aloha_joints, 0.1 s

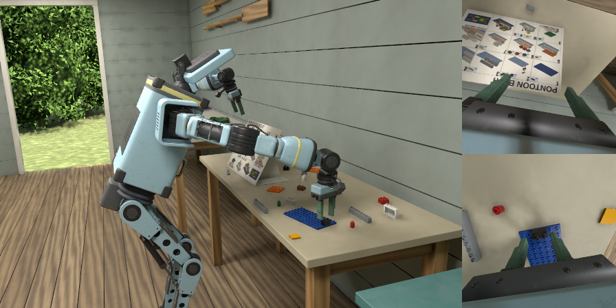R joints 108 66 -98 62 -84 73 -112, 514 -590 45, 0 3 -100, -96 -29 -1, 45. L joints 141 62 -90 119 -85 93 -123, 475 292 327, 31 0 -95, 0 100 0, 110. Torso joints 401. Base. Camera -194 -1824 615, 27 93 -23, 96 -29 -4
[2.466, 1.083, -1.576, 2.071, -1.490, 1.625, -2.152, 1.00, 1.878, 1.156, -1.719, 1.090, -1.460, 1.279, -1.947, 0.41, 0.401, 0.000, 0.000, 0.000]

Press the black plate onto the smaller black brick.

[2.465, 1.083, -1.577, 2.071, -1.491, 1.624, -2.153, 1.00, 1.959, 1.206, -1.695, 1.260, -1.508, 1.373, -1.940, 0.41, 0.401, 0.000, 0.000, 0.000]
